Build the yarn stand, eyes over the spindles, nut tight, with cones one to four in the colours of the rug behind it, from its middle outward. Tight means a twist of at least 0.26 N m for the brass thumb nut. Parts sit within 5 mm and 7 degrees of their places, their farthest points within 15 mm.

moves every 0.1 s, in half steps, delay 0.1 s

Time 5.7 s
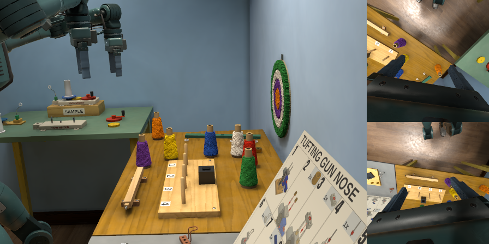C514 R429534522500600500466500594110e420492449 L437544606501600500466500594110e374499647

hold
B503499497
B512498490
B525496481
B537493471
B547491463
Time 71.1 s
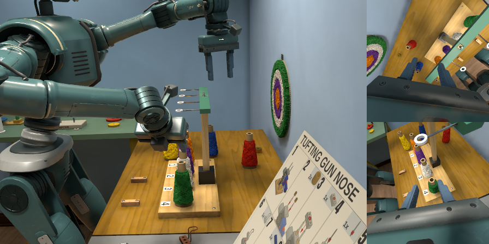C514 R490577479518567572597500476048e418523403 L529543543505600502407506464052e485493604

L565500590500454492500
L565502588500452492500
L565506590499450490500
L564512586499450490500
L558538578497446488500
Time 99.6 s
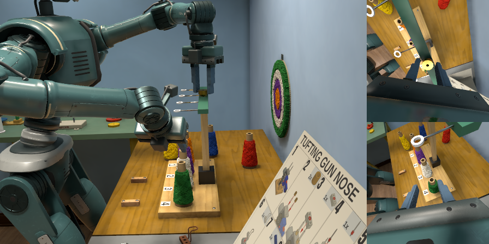C514 R490577478518567572597500476048e418523403 L513550521500600500586500449032e486494591

hold
hold
L500500500500506500500
L500500500500534500493
L500500500500566500504
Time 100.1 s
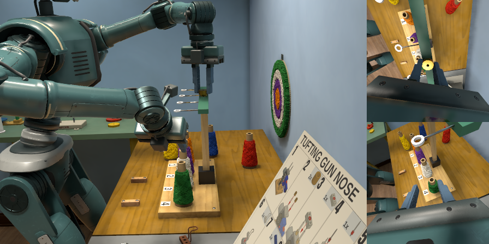C514 R490577479518567572597500476048e418523403 L513550521500600500585500448026e486494591

L500500500500592500500
L500500500498608501500
L500500500498614501500
L500500500498616501500
L499500498498616501500
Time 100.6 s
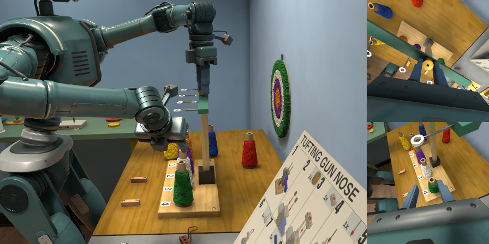C514 R490577479518567572597500476048e418523403 L513550521500600500507500400026e487498592

L499500498498618501500
L499500498498618501500
L499500498498618501500
L499500498498618501500
L499500498499616502500
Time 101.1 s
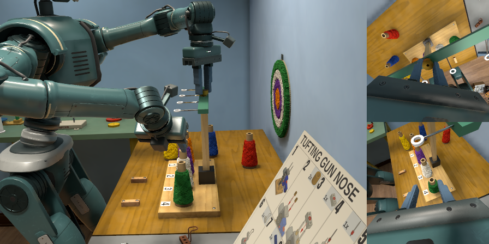C514 R490577479518567572597500476048e418523403 L513550521501600501415501447026e487501592

L500500500499616502500
L498500501499618502500
L498500501499618502500
L498500501499616502500
L500500500499616502500
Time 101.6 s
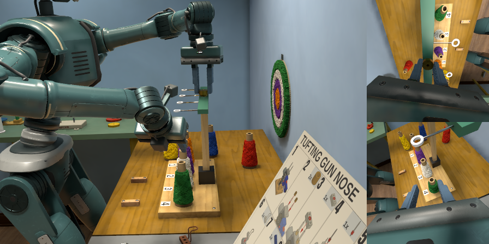C514 R490577478518567572597500476048e418523403 L513550521501600500408501539026e488503592

L500500500501618502500
L500500500501618502500
L500500500501618502500
L500500500501618502500
L500500500500616500500
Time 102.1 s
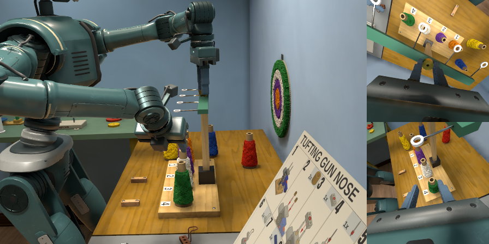C514 R490577478518567572597500476048e418523403 L513550521500600500500500600026e488506592

L498500501500618500500
L500500500500616500500
L500500500500604500500
L500500500500586500500
L500500500500550500500
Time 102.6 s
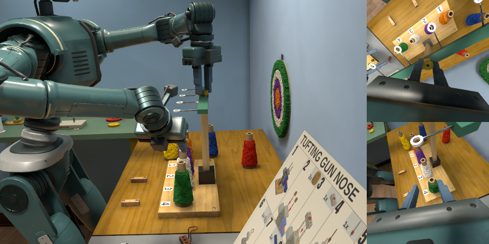C514 R490577478518567572597500476048e418523403 L513550521500600500578500562026e488507592

hold
hold
L500500500500500500500
L500500500500500500511
hold
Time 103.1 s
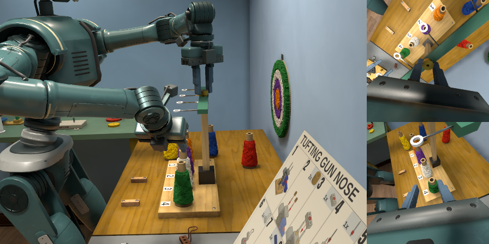C514 R490577479518567572597500476048e418523403 L513550521500600500586500550032e488507592

hold
hold
L500500500500494500500
L500500500500468500500
L500500500500436500500
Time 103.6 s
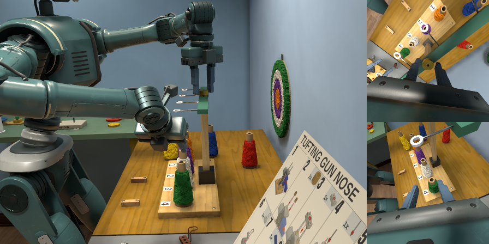C514 R490577478518567572597500476048e418523403 L513550521500600500581500558037e488507592

L500500500500408500500e499490502
L500498500500392500500
L500498500500388500500
L500500500500386500500
L500500500502384499500
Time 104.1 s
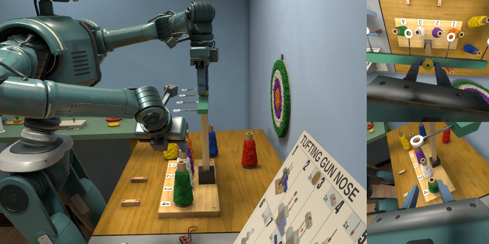C514 R490577478518567572597500476048e418523403 L513550521500600500501500600037e488505592

L500500500502384499500
L500500500500384500500
L500500500499386498500
L500500500500386500500
L500500500500386500500
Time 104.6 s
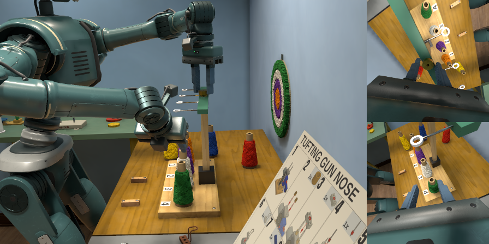C514 R490577479518567572597500476048e418523403 L513550521500600500419500559037e488504592

L500500500500384500500
L500500500500384500500
L500500500502384499500
L500500500502384499500
L500500500500386500500
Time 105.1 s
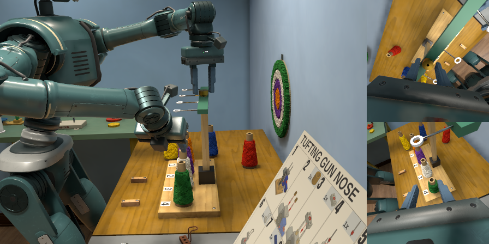C514 R490577479518567572597500476048e418523403 L513550521500600500409500459037e488502592

L500500500499384498500
L500500500502384499500
L500500500502386499500
L500500500500384500500e496482501
L498500501500384500500
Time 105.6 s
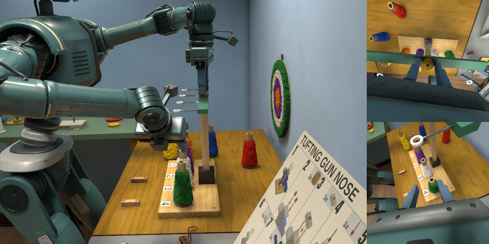C514 R490577478518567572597500476048e418523403 L513550521500600500501500400037e487498592

L500500500500386500500
L500500500502388499500
L500500500502398499500
L500500500500416500484
L500500500500450500500
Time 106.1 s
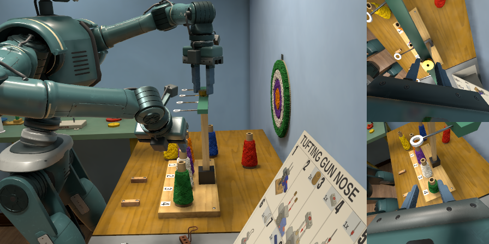C514 R490577478518567572597500476048e418522403 L513550521500600500577500437037e486495592

L500500500500482500500
hold
L500500500500506500500
L500500500500534500494
L500500500500566500500
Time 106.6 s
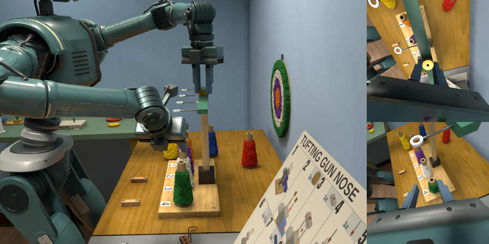C514 R490577479518567572597500476048e418522403 L513550521500600500581500441025e486495592

L500500500500592500500
L500500500498606501500
L500500500498614501500
L500500500498616501500
L499500498498616501500
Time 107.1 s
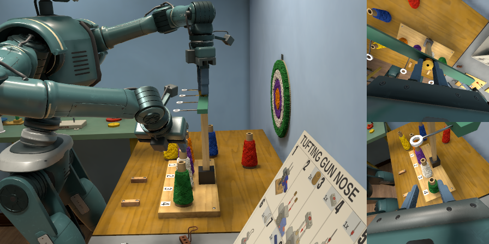C514 R490577479518567572597500476048e418522403 L513550521500600500499500400025e487498592

L499500498498616501500
L499500498498616501500
L500500500498616501500
L500500500499614502500
L500500500501614502500
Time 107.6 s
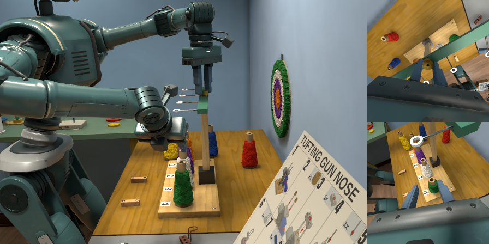C514 R490577478518567572597500476048e418522403 L513550521500600500413500451025e487501592

L500500500501616502500
L500500500499616502500
L498500501499616502500
L498500501500616500500
L500500500500614500500
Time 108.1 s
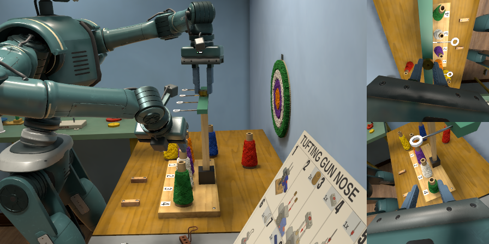C514 R490577478518567572597500476048e418522403 L513550521500600500415500552025e488504592

L500500500500614500500
L500500500500616500500
L500500500500616500500
L500500500501616502500
L499500498501616502500
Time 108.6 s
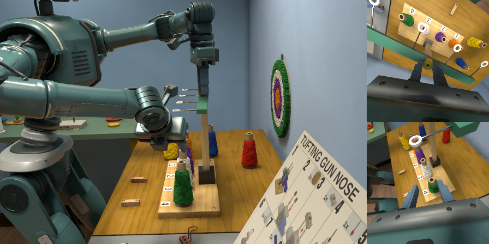C514 R490577478518567572597500476048e418522403 L513550521500600500503500600025e488506592

L499500498500616500500
L500500500498612501500
L500500500498602501500
L500500500499584502500
L500500500501548502500
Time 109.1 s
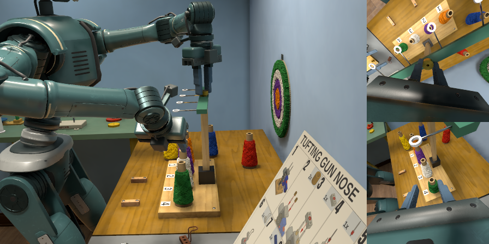C514 R490577479518567572597500476048e418522403 L513550521500600500583500556025e488507592

L500500500500518500500
hold
hold
L500500500500500500512
hold
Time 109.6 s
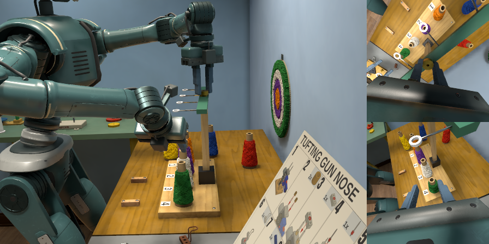C514 R490577478518567572597500476048e418522403 L513550521500600500587500549026e488507592

hold
hold
L500500500500494500500
L500500500500466500500
L500500500500434500500
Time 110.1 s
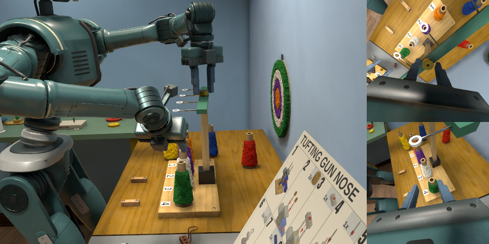C514 R490577478518567572597500476048e418522403 L513550521500600500582500558037e488507592

L500500500500408500500
L500500500500392500500
L500500500500384500500e498486501
L500500500500382500500
L500500500500382500500
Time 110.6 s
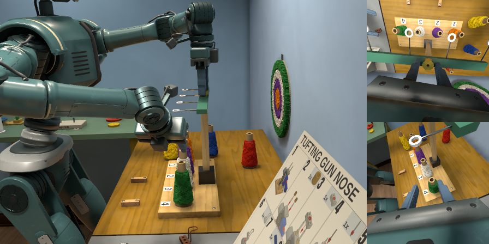C514 R490577479518567572597500476048e418523403 L513550521500600500510500599037e488505592

L500498500500384500500
L500500500500384500500
L500500500500384500500
L500500500502382499500
L500500500502382499500
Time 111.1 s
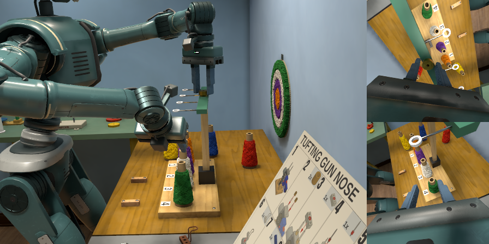C514 R490577479518567572597500476048e418523403 L513550521500600500412500547037e488503592

L500500500500384500500
L500500500500384500500
L500500500500382500500
L500500500499384498500
L500500500502384499500
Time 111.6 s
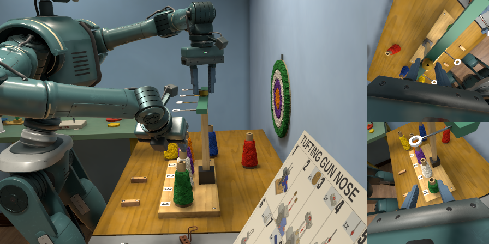C514 R490577478518567572597500476048e418523403 L513550521500600500416500445037e487501592

L498500501502384499500
L500500500500384500500
L500500500500384500500
L500500500500382500500
L500500500502384499500
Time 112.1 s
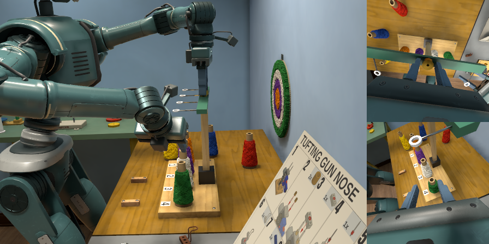C514 R490577479518567572597500476048e418523403 L513550521500600500507500400037e487498592

L500500500502398499500
L500500500500416500480
L500500500500450500500
L500500500500482500500
hold
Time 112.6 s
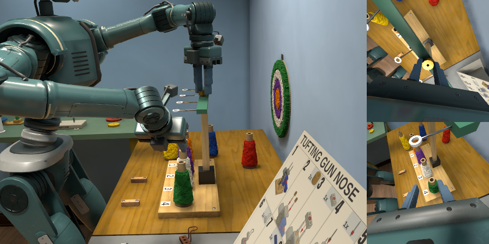C514 R490577479518567572597500476048e418523403 L513550521500600500563500423026e486497592

hold
hold
L500500500500506500500
L500500500500534500500
L500500500500566500500
L500500500500592500500
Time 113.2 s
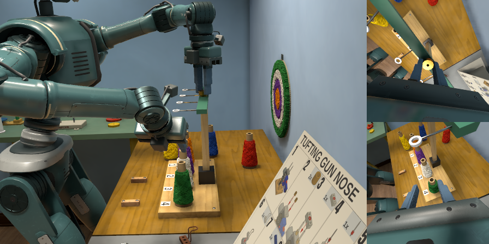C514 R490577478518567572597500476048e418523403 L513550521500600500550500413026e486497592

L500500500498608501500
L500500500498616501500
L500500500498616501500
L499500498498616501500
L499500498498618501500
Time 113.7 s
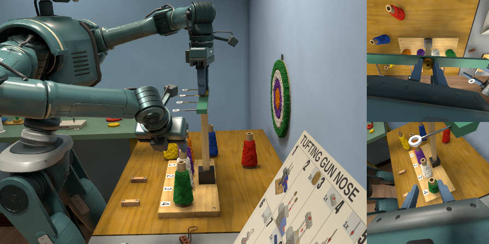C514 R490577479518567572597500476048e418523403 L513550521500600500464500407026e487500592

L499500498498616501500
L499500498498618501500
L499500498499616502500
L500500500499616502500
L500500500499618502500
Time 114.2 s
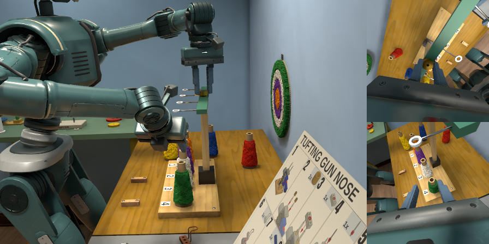C514 R490577479518567572597500476048e418523403 L513550521501600501400501497025e488503592

L498500501499618502500
L498500501499618502500
L498500501499616502500
L500500500501618502500
L500500500501616502500
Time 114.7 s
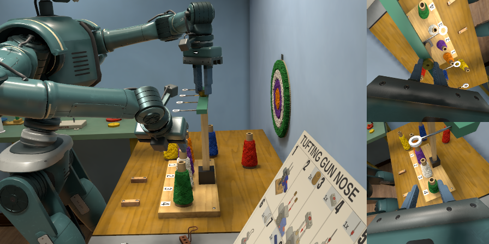C514 R490577478518567572597500476048e418523403 L513550521501600499449501586025e488505592

L500500500501616502500e499498498
L500500500500614500500
L500500500500604500500
L500500500500586500490
L499500498500552500500
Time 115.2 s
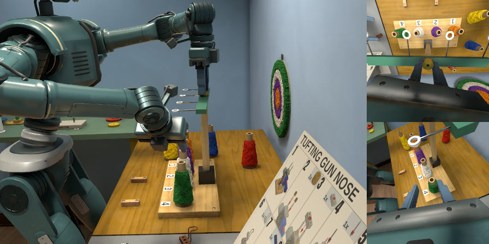C514 R490577479518567572597500476048e418523403 L513550521500600500544500590025e488506592

hold
hold
L500500500500506500500
hold
hold
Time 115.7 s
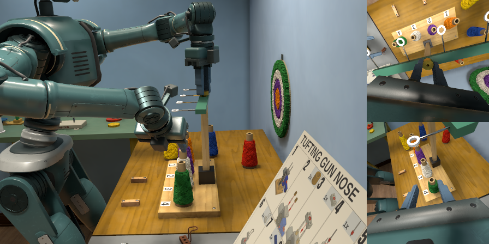C514 R490577479518567572597500476048e418523403 L513550521500600500556500583025e488506592

L499500498500502500500
L499500498500498500500
L500502500500494500500
L500502500500490500500
L500502500500490500500
L500502500500492500500
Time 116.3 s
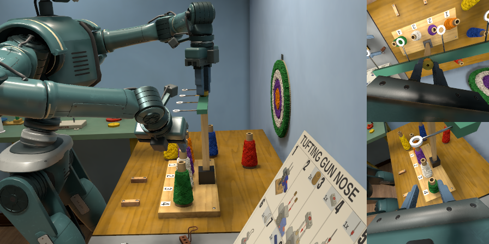C514 R490577478518567572597500476048e418523403 L513550521500600500552500585025e488506591

hold
hold
L500502500500500500525
hold
hold
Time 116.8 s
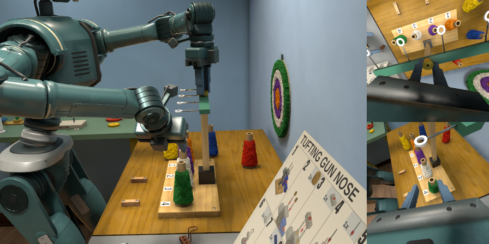C514 R490577478518567572597500476048e418523403 L513551521500600500551500586030e488506592

hold
hold
hold
L500498500
L500486500
L499472502
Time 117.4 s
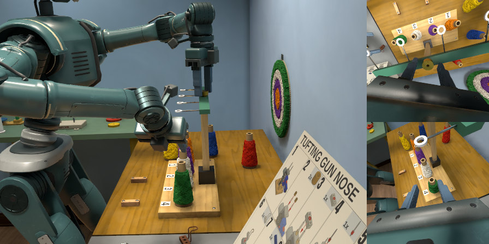C514 R490577478518567572597500476048e418523403 L513550521500600500551500586050e488505591

L488458518
L475452540
L459462565
L447478582e484472595
L445486587e478472597
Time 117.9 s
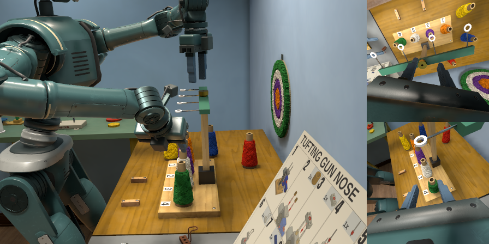C514 R490577478518567572597500476048e418523403 L508541529500600500551500586050e487502600

L449488580e477486585
L462492558e482498563
L476496535
L490498515
L495500505
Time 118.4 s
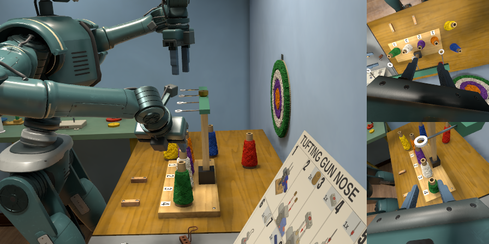C514 R490577479518567572597500476048e418523403 L497538547501600500551500586050e482498620

hold
hold
hold
hold
hold
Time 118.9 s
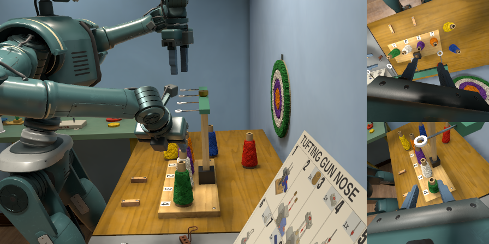C514 R490577478518567572597500476048e418523403 L497538547500600500551500586050e482498620

hold
hold
hold
hold
hold
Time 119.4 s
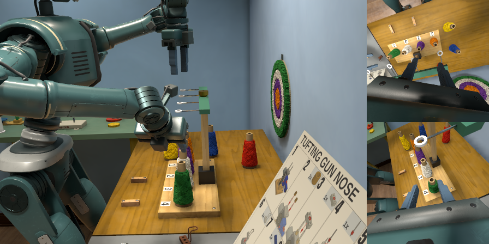C514 R490577479518567572597500476048e418523403 L497538547500600500551500586050e482498620

done
